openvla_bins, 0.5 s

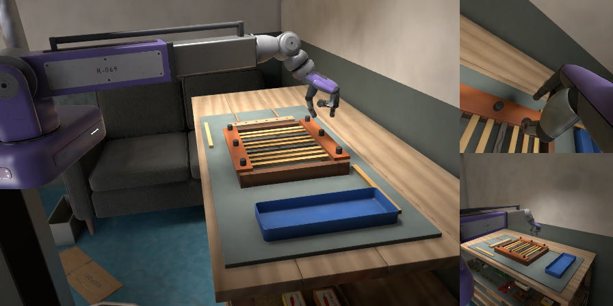R 278 -118 1111, 7 91 41, 99 -1 -15, 19, tips 15 20 122, 15 71 123, 6 36 87, -9 31 79, -18 32 71. Base. Camera 521, -7 -91 -41

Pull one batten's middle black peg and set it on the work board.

132 143 164 128 128 128 46 128 129 128 128 130 129 128 129 127 128 128 128 128 128 128 128 128 128
